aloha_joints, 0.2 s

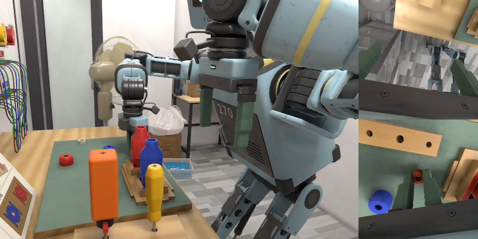R joints 121 35 -105 117 -90 77 58, 420 -127 51, -1 0 -100, -40 92 1, 16. L joints 137 71 -83 124 -67 109 -123, 360 332 256, -1 0 -100, 0 -100 0, 110. Torso joints 421. Base. Camera 593 705 383, -37 -90 -25, -93 37 5
[2.383, 1.247, -1.441, 2.170, -1.174, 1.904, -2.145, 1.00, 2.119, 0.613, -1.839, 2.046, -1.578, 1.345, 1.015, 0.14, 0.421, 0.000, 0.000, 0.000]

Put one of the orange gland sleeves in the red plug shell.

[2.385, 1.246, -1.440, 2.170, -1.173, 1.905, -2.144, 1.00, 2.191, 0.606, -1.801, 2.053, -1.495, 1.390, 0.746, 0.12, 0.420, 0.000, 0.000, 0.000]
